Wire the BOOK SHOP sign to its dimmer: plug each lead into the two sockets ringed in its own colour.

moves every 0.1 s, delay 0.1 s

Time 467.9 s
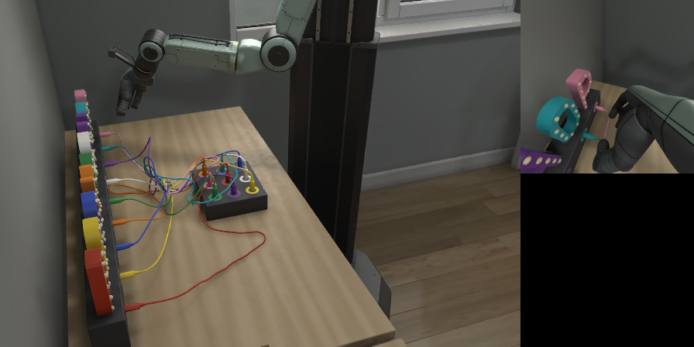C533 R402672598461585465474526593031t521522631i522591632m508552590r486548580e522620584

R503494500
R502497500
hold
hold
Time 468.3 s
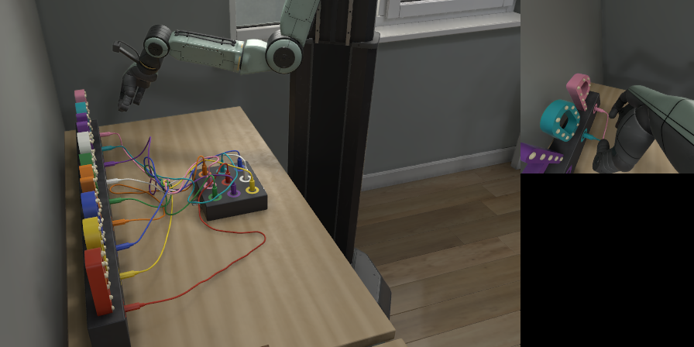C533 R404669598460584465474526593031t521522631i522591632m508552590r486548580e524621584

hold
hold
hold
hold
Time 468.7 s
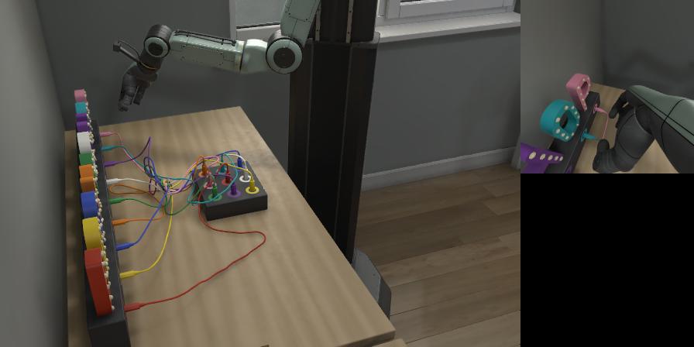C533 R404669598460584465474526593031t521522631i522591632m508552590r486548580e524621584

hold
hold
hold
hold
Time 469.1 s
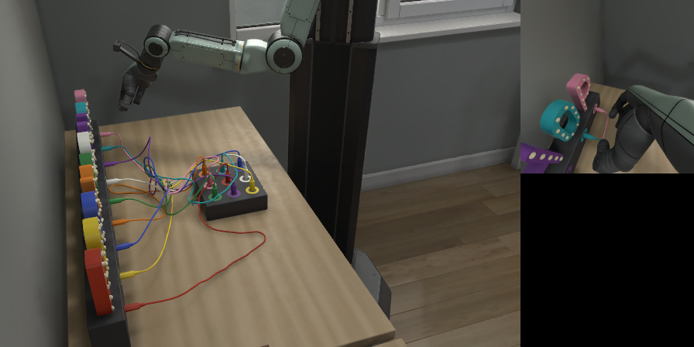C533 R404669598460584465474526593031t521522631i522591632m508552590r486548580e524621584

done
